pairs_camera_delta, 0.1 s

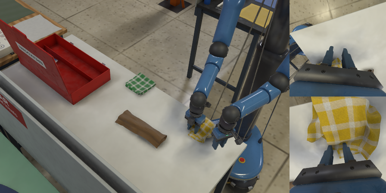R 258 173 1631, 0 70 71, 75 47 -46, 33. L 356 235 1478, -7 70 71, -92 22 -31, 30. Base. Camera 1305, 3 -69 -72

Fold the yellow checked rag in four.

R: position x=+0 y=+2 z=+2 rotation rx=-0.1 ry=+0.0 rz=+0.0 grip=-1 | base forward=+0 left=+0 turn_left=+0.0
